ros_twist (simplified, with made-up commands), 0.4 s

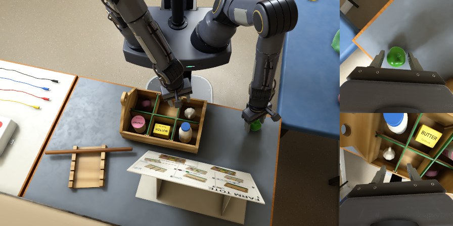R 346 20 927, -2 13 -99, 28 -95 -13, 60. L 397 336 831, 19 12 -97, 55 -83 0, 66. Base. Camera 860 35 1892, -43 -5 -90, -5 100 -3

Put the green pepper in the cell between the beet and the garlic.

right_twist: {linear: {x: -0.014, y: -0.095, z: 0.061}, angular: {x: 0.18, y: 0.27, z: -0.63}}
right_gripper: {position: 0.060}
left_twist: {linear: {x: -0.001, y: 0.000, z: -0.001}, angular: {x: 0.00, y: 0.01, z: 0.00}}
left_gripper: {position: 0.060}
cmd_vel: {linear: {x: 0.000, y: 0.000}, angular: {z: 0.000}}
